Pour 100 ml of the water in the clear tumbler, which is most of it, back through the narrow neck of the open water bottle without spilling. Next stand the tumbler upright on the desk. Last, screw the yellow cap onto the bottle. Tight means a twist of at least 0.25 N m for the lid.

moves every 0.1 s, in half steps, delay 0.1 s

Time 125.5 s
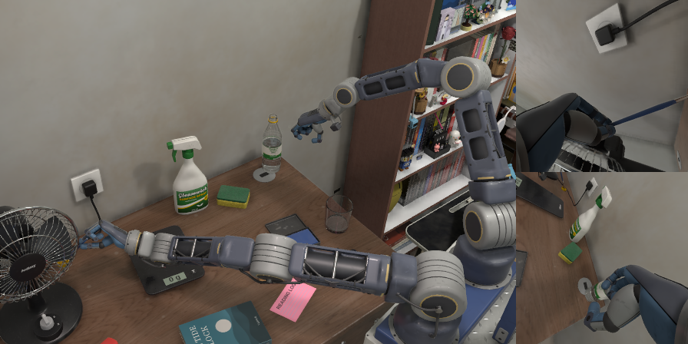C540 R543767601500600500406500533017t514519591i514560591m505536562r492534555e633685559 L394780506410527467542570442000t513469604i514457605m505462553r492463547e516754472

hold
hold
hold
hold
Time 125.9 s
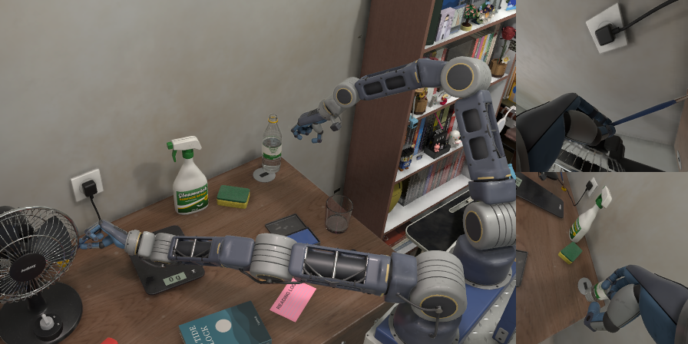C540 R543767601500600500406500533017t514519591i514560591m505536562r492534555e633685559 L394780506410527467542570442000t513469604i514457605m505462553r492463547e516754472

hold
hold
hold
hold
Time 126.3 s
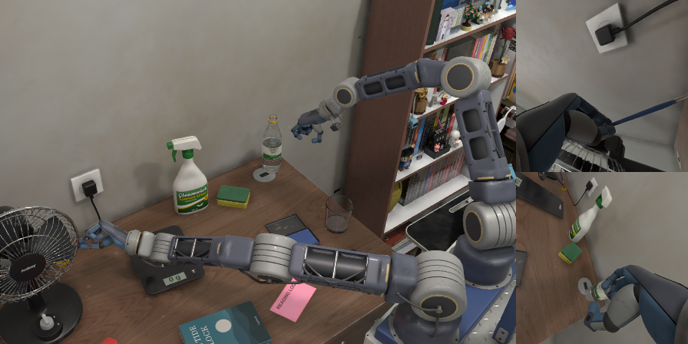C540 R543767601500600500406500533017t514519591i514560591m505536562r492534555e633685559 L394780506410527467542570442000t513469604i514457605m505462553r492463547e516754472

L503498498
L505498497
L508496494
L510498493
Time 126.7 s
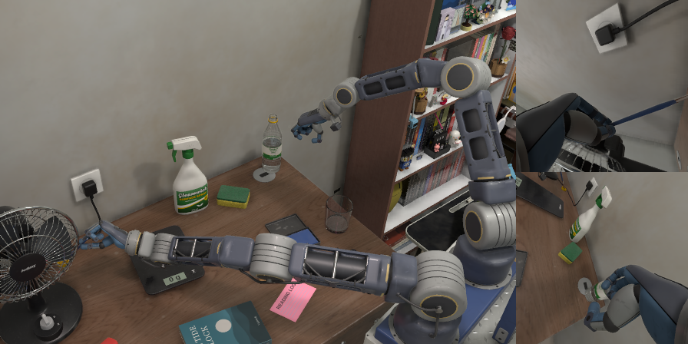C540 R543767601500600500406500533017t514519591i514560591m505536562r492534555e633685559 L395780506410527467542570442000t513469604i514457605m505462553r492463547e516753471

L513498491
L516498491
L516496489e495482479
L518498487e498482472
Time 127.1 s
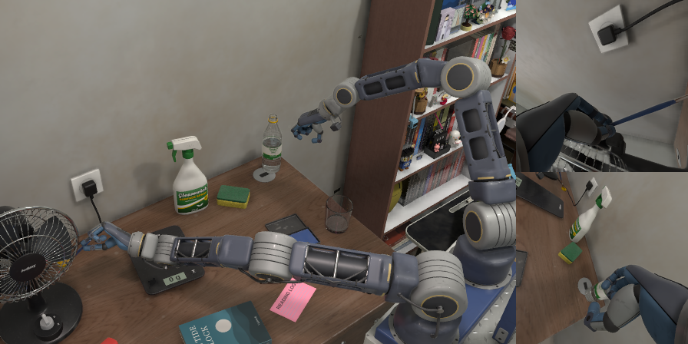C540 R543767601500600500406500533017t514519591i514560591m505536562r492534555e633685559 L397780505410527467542570442000t513469604i514457605m505462553r492463547e516749468

L521498488e498478477
L521498485
L523498484
L523498484
